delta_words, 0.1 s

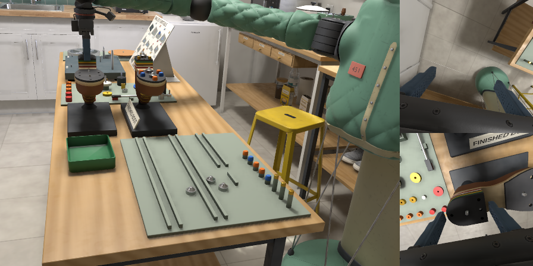R -371 292 1335, 0 100 -1, 30 -1 -95, 81. L 415 149 462, 0 100 0, -45 0 89, 110. Base. Camera 1306, 3 39 92, 100 -7 0

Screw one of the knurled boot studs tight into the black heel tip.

R right 1 up 10 open 5 L right 0 tipaway 0
